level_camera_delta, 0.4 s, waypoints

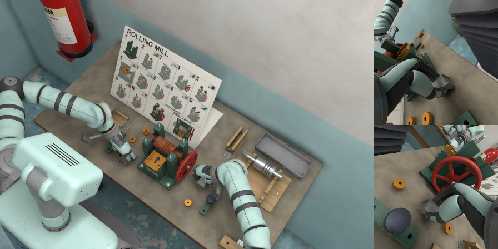R 43 1303 535, 0 100 -1, -81 0 59, 24, tips 12 21 104, 17 57 105, 3 57 105. L -235 1303 628, 0 100 0, -80 0 60, 24, tips 13 -21 104, 18 -57 105, 3 -57 105. Base. Camera 1335, -1 86 51, 100 1 0

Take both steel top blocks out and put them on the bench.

R500500500500500500502t500499500i500501500m500501500 L500500500500499500503t500501500i500498500m500499500 B500500500
